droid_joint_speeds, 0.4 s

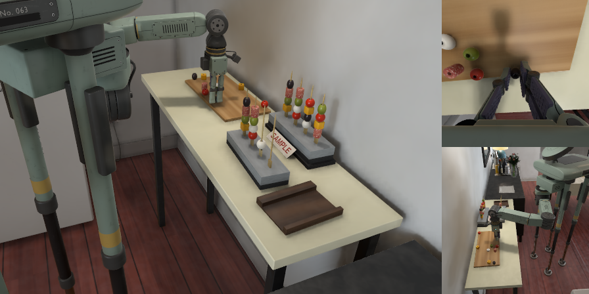R joints -61 95 83 106 83 95 -14, 705 65 42, 0 0 -100, -52 -85 0, 19. Torso joints 597. Base. Camera -249 -710 598, 67 52 -53, 63 -78 4

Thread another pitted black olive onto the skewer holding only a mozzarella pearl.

[0.02, 0.33, -0.23, -0.08, -0.37, 0.14, -0.02, 0.85, -0.005, 0.000, 0.000, 0.000]
